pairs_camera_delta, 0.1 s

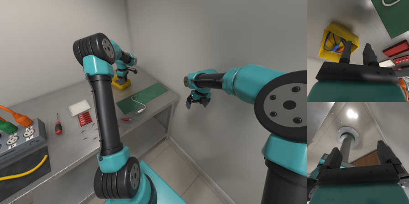R 259 17 681, 0 70 72, 99 -12 11, 94. L -241 -176 920, -8 68 73, -25 69 -67, 32. Camera 650, 0 -70 -72

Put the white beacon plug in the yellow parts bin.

R: position x=+0 y=+0 z=+0 rotation rx=+0.0 ry=+0.0 rz=+0.0 | L: position x=+26 y=+25 z=-33 rotation rx=+0.5 ry=-5.6 rz=-7.1
